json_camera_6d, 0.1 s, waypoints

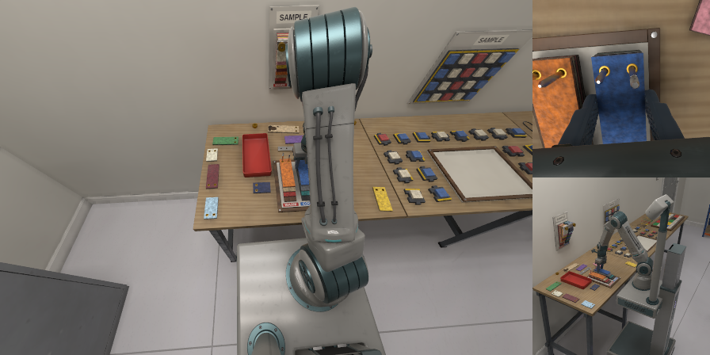R 154 -51 808, -2 48 88, 100 -6 5, 47. Base. Head -5 56. Camera 695, 0 -56 -83
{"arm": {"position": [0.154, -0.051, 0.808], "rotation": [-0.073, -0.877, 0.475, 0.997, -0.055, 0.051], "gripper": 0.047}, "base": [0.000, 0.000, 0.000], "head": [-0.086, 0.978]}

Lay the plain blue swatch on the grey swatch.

{"arm": {"position": [0.154, -0.048, 0.813], "rotation": [-0.072, -0.879, 0.471, 0.997, -0.059, 0.044], "gripper": 0.059}, "base": [0.001, 0.000, 0.000], "head": [-0.090, 0.977]}
